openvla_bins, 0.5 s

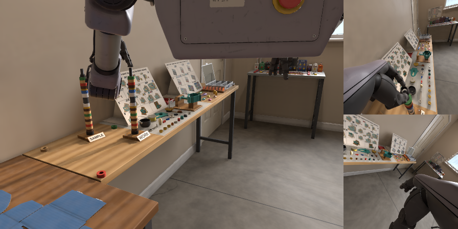R 412 -154 930, 2 95 30, 0 -30 95, 96, tips 15 -12 123, 26 105 124, 5 106 125, -16 106 122, -40 102 103. L -189 -225 1066, 39 87 30, 18 25 -95, 7, tips 15 -30 125, 22 -61 126, 5 -44 70, -11 -40 62, -27 -38 56. Base. Camera 445, -2 -95 -30

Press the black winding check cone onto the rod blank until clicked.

128 128 128 128 128 128 255 128 128 128 128 128 128 128 128 128 128 128 128 128 128 128 128 145 133 128 128 128 0 128 127 128 128 129 128 128 128 129 128 128 128 128 128 129 128 128 128
